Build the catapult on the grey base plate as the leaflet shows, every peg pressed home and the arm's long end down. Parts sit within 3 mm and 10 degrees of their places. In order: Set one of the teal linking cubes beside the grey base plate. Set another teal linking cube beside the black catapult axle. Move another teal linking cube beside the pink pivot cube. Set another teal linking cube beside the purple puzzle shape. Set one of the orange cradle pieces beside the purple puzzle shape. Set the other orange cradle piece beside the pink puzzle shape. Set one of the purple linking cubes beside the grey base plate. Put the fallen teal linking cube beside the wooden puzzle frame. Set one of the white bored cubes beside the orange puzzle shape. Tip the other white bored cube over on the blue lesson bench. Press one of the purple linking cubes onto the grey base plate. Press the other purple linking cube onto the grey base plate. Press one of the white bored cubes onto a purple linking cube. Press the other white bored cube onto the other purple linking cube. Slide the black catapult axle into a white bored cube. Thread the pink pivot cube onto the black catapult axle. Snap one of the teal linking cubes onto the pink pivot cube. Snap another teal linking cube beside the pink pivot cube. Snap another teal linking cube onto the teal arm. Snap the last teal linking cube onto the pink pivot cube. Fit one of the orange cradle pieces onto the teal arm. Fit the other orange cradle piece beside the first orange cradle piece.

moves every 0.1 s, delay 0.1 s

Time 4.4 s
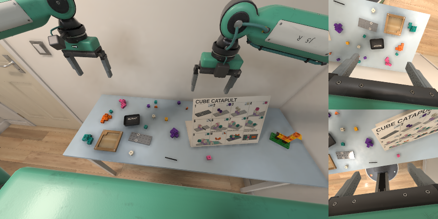C550 R539576334498600499599502488110e626533300 L431570350500600499401500511110e357529294 E506550

R482505486494502510500e500504501
R476505483492503512500e500509503
R472504480489504515500e499512504
R468501477487505517500e500512503
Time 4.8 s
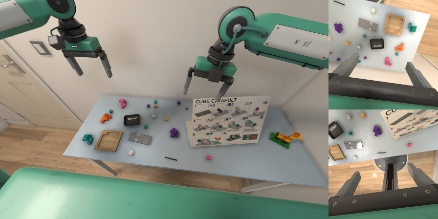C550 R532578329485598490598514484110e626536301 L431570350500600499401500511110e357529294 E506550

R464498474485507519500e500513503
R461494472482509520500e499515504
R459488472479511521500e500517504
R459482473476514522500e500519503
